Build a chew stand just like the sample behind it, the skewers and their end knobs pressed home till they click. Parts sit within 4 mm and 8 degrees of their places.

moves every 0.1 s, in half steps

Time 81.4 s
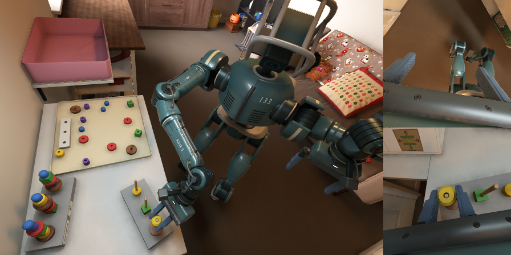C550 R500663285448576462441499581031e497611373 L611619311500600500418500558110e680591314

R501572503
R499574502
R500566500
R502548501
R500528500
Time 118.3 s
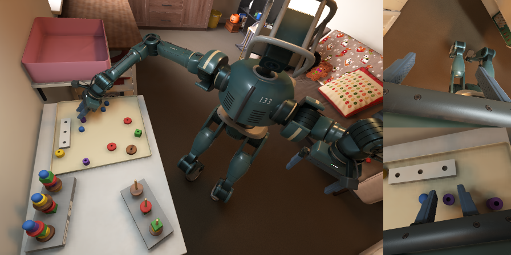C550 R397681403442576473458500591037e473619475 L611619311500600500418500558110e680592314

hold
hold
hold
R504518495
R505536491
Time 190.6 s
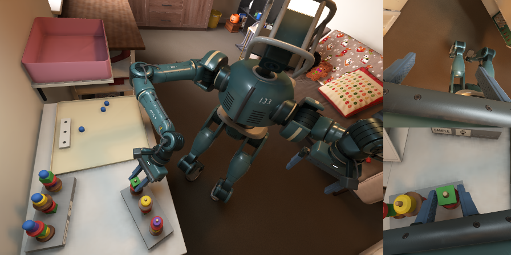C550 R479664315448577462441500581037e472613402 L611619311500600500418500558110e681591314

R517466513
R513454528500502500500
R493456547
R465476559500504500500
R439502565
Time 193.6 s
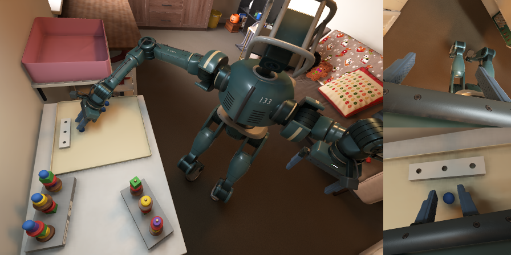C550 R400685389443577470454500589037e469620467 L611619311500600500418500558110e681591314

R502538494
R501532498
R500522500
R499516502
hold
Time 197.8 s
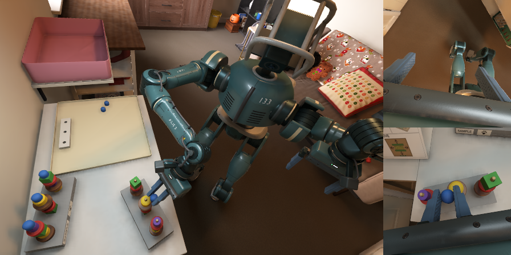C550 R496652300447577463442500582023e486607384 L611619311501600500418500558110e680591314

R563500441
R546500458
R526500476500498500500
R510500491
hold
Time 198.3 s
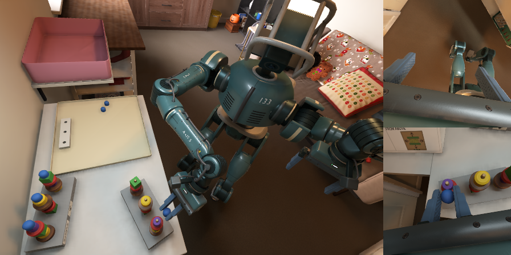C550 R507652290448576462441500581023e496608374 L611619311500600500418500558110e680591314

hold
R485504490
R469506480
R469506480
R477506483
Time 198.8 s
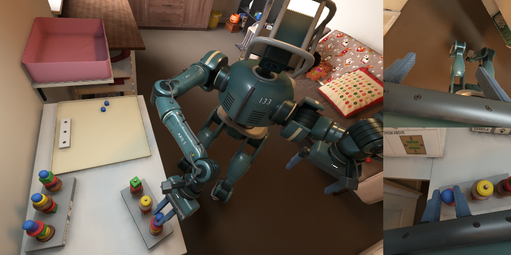C550 R502653286448577462441500581023e497609374 L611619311500600500418500558110e680591314

R488506491
R496508499
R498512499
R500516500
R502518501
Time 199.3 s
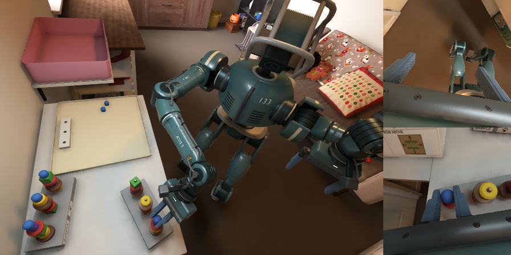C550 R501656285448576462441500581023e497611374 L611619311500600500418500558110e681591314

R500518500501500498500
R500520500503500497500
R500528500504500495500
R500530500
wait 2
R500512500503500499500
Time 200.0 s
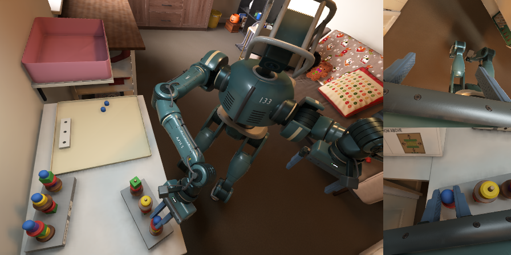C550 R501657285448577462441500581023e497612374 L611619312500600500418500558110e681591314

R500498500502500501500
R500496500
R500494500
hold
R500494500499500502500
hold
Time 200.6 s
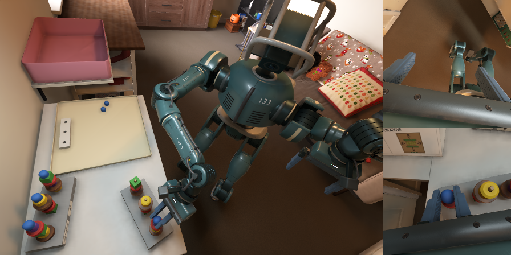C550 R501657285448577462441500581023e497612374 L611619311500600500418500558110e680591314

R500494500499500502513
hold
hold
hold
R501500503
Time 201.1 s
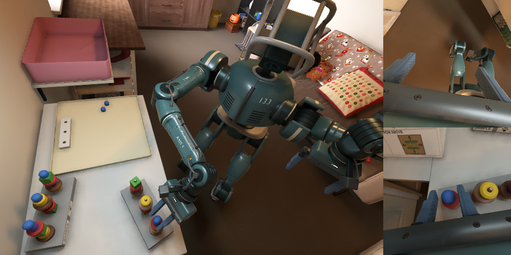C550 R501656285448576462441500581036e497611374 L611619311500600500418500558110e681591314

R513480511
R523460524e492470510
R511460549500502500500
R488474572500506500500
R464496585501508498500
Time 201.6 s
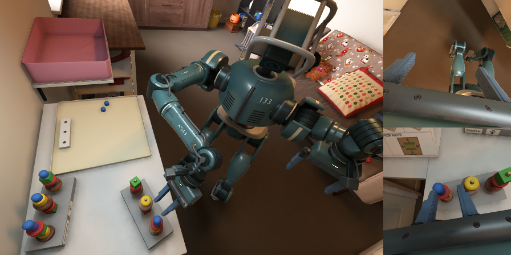C550 R502649295447576463443500582036e491606379 L611619311500600500418500558110e681591314

R452512589501510498500
R446520591503510499500
R444522590502510501500
R444522590500510500500e450506575
R444522590501510498500e454502581
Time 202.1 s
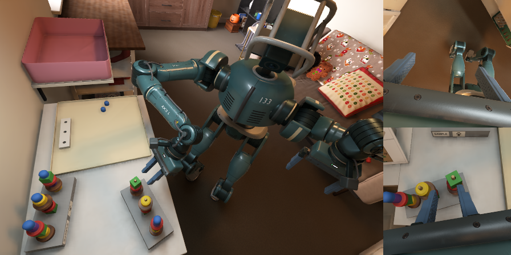C550 R488653320444576467450500587036e474607399 L611619311500600500418500558110e681591314

R444520590503510499500
R444518590502510501500
R445520588502510501500
R447520589500510500500
R447518589500510500500
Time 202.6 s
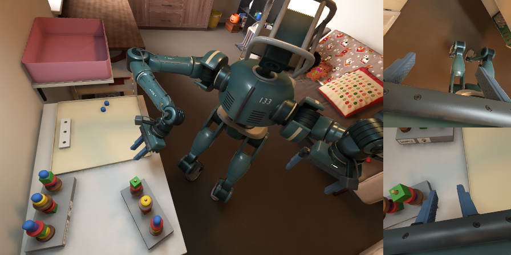C550 R474658342442576472457500590036e465610423 L611619311500600500418500558110e681591314

R444518590503510499500
R445520588503508499500
R448520587500508500500
R447518589500510500500
R445518588500510500500
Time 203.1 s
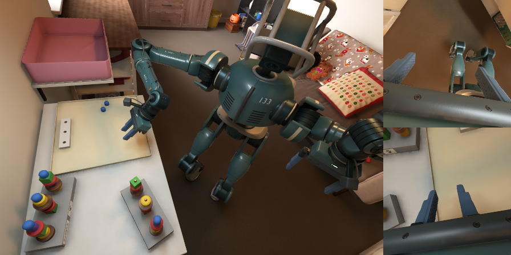C550 R457663370440577478466500594036e465615452 L611619311500600500418500558110e681591314

R445518588500510500500
R447518589502510501500
R447518589502508501500
R445518588500508500500
R447518589500510500500
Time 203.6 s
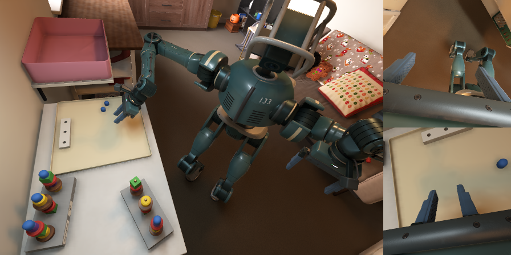C550 R442668394438577483474500597036e475618478 L611619311500600500418500558110e681591314

R448518587500510500500
R445518588500510500500e550510560
R445518588500510500500e550512553
R447516589500510500500e547508546
R448518587499508502500e542500537
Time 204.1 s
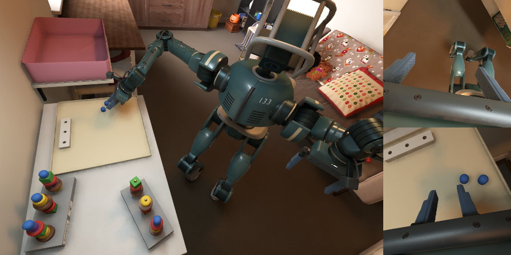C550 R427673419437577489483500599036e488620494 L611619311500600500418500558110e681591314

R448524585499508502500e537504531
R452526580502508501500
R466530556500506500500
R482532530500504500500
R493520512
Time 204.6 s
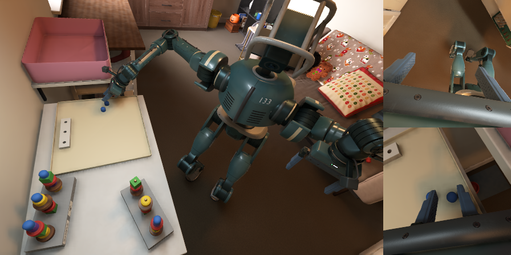C550 R416681437436576493489500599036e494620499 L611619311500600500418500558110e681591314

R499506502
hold
hold
R498518499
R496534500
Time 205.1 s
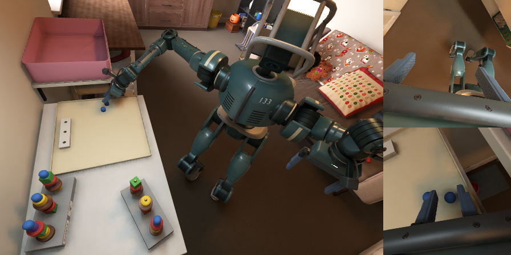C550 R415685437436576493489500599036e493620499 L611619311500600500418500558110e681591314

R497538501
R500532500
R500524500
R500516500
hold
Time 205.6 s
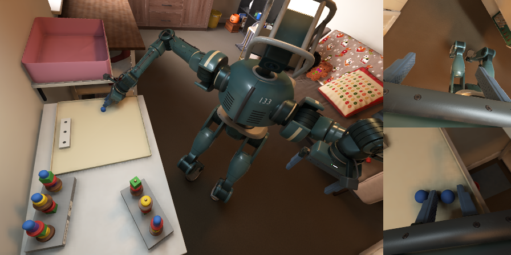C550 R415692437436576493489500599036e491620497 L611619311500600500418500558110e681591314

hold
hold
R500500500500500500464
hold
hold
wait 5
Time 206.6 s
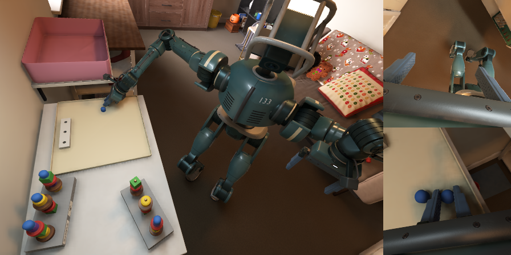C550 R415692437436576493489500599023e491620497 L611619311500600500418500558110e681591314

hold
hold
R500486500e507506505
R500462500e515506512
R507442488e513500511
R518434468500496500500e507502505
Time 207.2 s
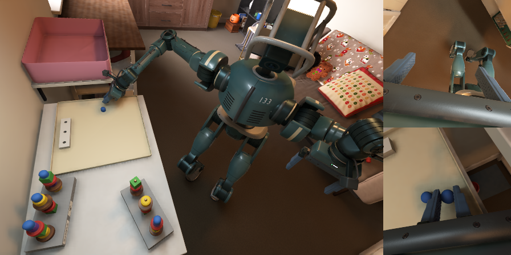C550 R416684436436576493489500599023e493620498 L611619311500600500418500558110e681591314

R531444446500494500500
R542464428500492500500
R548480418500490500500
R552484415500490500500
R552484415500490500500
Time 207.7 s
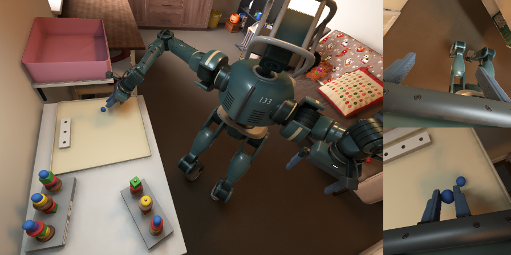C550 R426674419436576488482500598023e487619493 L611619311501600500418500558110e681591314

R552484415501490498500
R552484415501490498500
R552484415500490500500
R550484414500490500500
R550484414500492500500
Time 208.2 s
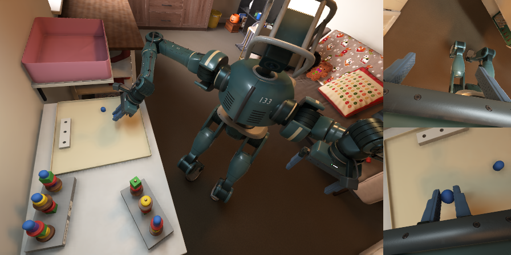C550 R442669393438576482472499596023e474618477 L611619311500600500418500558110e681591314

R552484415498490499500
R552482415498490499500e464484416 Le500502500
R551482417500490500500
R549482416500490500500
R552486415500490500500
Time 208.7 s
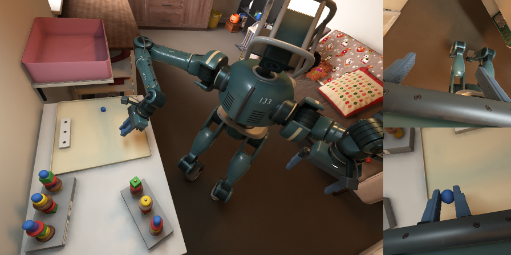C550 R457665369440576476463500593023e465614453 L611619311500600500418500558110e681591314

R552484415500490500500
R551484417500490500500
R552482415500490500500e501484406
R552482415500490500500e511480404
R552482415498490499500
